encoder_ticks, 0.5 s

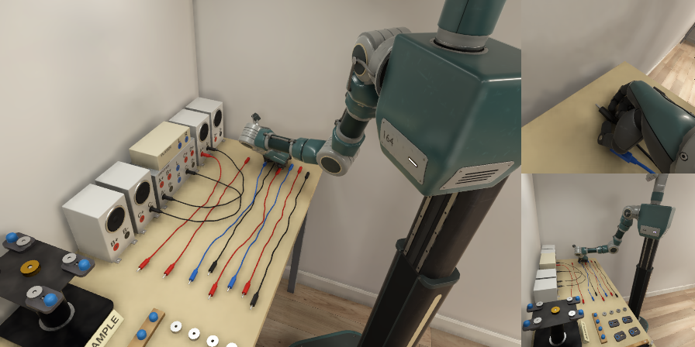R joints -6 19 48 70 -23 -97 148, 110 -613 -3, -7 -40 -91, -98 19 0, 11, tips 17 29 106, 17 65 108, 7 44 74, -10 40 66, -21 39 60. Torso joints 875. Base. Camera 475 440 776, -22 -77 -60, -97 25 4
1981,2262,2599,2848,1785,945,3731,11,17,29,106,17,65,108,7,44,74,-10,40,66,-21,39,60,875,0,0,2048

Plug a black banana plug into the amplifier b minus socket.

1983,2262,2598,2841,1785,948,3733,2,18,34,106,19,56,108,7,44,74,-10,40,66,-21,39,60,875,0,0,2048
